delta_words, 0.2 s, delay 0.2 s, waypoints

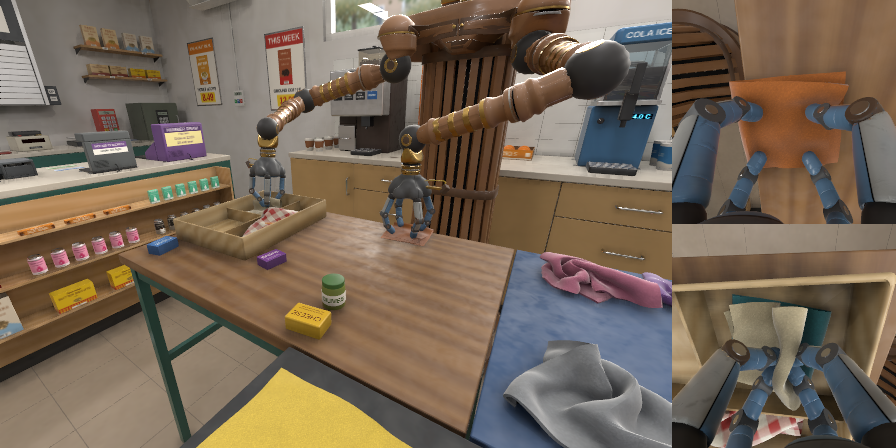R -277 344 1147, -8 99 -12, 98 10 18, 6, tips 0 -15 176, 12 2 175, 1 11 174, -13 -2 175. L 227 371 932, 0 100 0, 19 0 -98, 80, tips 0 50 179, 50 0 178, 0 -50 179, -50 0 179. Base. Camera 391, -1 36 93, 100 2 0

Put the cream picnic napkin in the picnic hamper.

R right 2 down 1 away 3 tipaway 0 close 6t500509495i487498492m499487492r513502492 L left 1 down 1 near 1 tipaway 0 open 1t500500500i500500500m500499501r500500500 B500500500
